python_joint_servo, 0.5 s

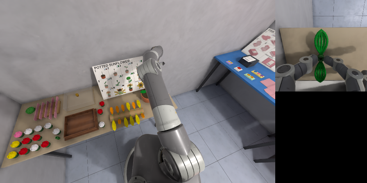R joints -27 69 -43 59 22 79 123, 773 87 40, 0 0 -100, -93 -37 0, 12, tips 0 -19 175, 30 111 167, 0 16 178, -30 111 168. Torso joints 701. Base. Camera 13 164 811, 58 6 -81, 10 -99 0
arm.servo_j([-0.469, 1.209, -0.758, 1.026, 0.389, 1.371, 2.148])
arm.gripper.move(0.012)
arm.move_thumb(0.000, -0.019, 0.175)
arm.move_index(0.030, 0.111, 0.167)
arm.move_middle(0.000, 0.016, 0.178)
arm.move_ring(-0.030, 0.111, 0.168)
torso.move(0.701)
base.move(0.000, 0.000, 0.000)

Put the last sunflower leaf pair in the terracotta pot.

arm.servo_j([-0.469, 1.115, -0.697, 1.103, 0.301, 1.354, 1.842])
arm.gripper.move(0.000)
arm.move_thumb(0.000, -0.013, 0.173)
arm.move_index(0.030, 0.097, 0.176)
arm.move_middle(0.000, 0.008, 0.175)
arm.move_ring(-0.030, 0.097, 0.176)
